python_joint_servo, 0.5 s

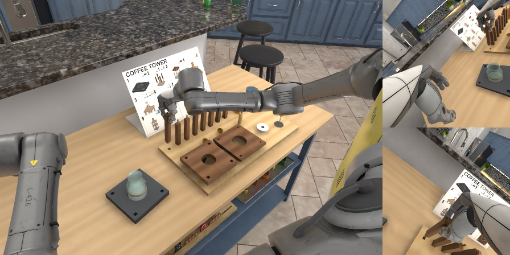R joints 37 27 -43 94 12 -85 65, 706 -169 183, 0 0 -100, 97 -25 0, 4, tips 16 36 134, 19 64 135, 7 47 73, -11 43 65. L joints 47 55 -44 93 70 -58 0, 726 287 262, 0 0 -100, -77 64 0, 60, tips 12 -13 134, 26 -89 135, 7 -89 135, -11 -44 71. Torso joints 862. Base. Camera 186 463 836, 42 -64 -65, -83 -56 2
right.servo_j([0.654, 0.467, -0.746, 1.647, 0.207, -1.487, 1.130])
right.gripper.move(0.004)
right.move_thumb(0.016, 0.036, 0.134)
right.move_index(0.019, 0.064, 0.135)
right.move_middle(0.007, 0.047, 0.073)
right.move_ring(-0.011, 0.043, 0.065)
left.servo_j([0.821, 0.960, -0.763, 1.628, 1.230, -1.012, 0.002])
left.gripper.move(0.060)
left.move_thumb(0.012, -0.013, 0.134)
left.move_index(0.026, -0.089, 0.135)
left.move_middle(0.007, -0.089, 0.135)
left.move_ring(-0.011, -0.044, 0.071)
torso.move(0.862)
base.move(0.000, 0.000, 0.000)

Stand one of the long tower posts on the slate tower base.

right.servo_j([0.753, 0.391, -0.772, 1.765, 0.227, -1.706, 1.171])
right.gripper.move(0.000)
right.move_thumb(0.018, 0.056, 0.127)
right.move_index(0.021, 0.044, 0.127)
right.move_middle(0.007, 0.048, 0.068)
right.move_ring(-0.011, 0.045, 0.061)
left.move_thumb(0.013, -0.012, 0.134)
left.move_index(0.025, -0.089, 0.135)
